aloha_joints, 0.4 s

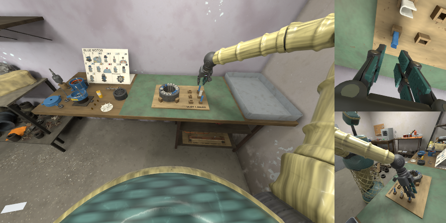R joints 129 37 31 95 -82 -43 56, 889 -330 126, 42 -6 -91, 14 99 0, 28. Torso joints 621. Base. Camera 129 -6 618, 67 -5 -74, -7 -100 0
[2.254, 0.649, 0.548, 1.662, -1.428, -0.744, 0.979, 0.25, 0.621, 0.000, 0.000, 0.000]

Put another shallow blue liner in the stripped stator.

[2.226, 0.647, 0.548, 1.659, -1.456, -0.727, 1.000, 0.09, 0.621, 0.000, 0.000, 0.000]
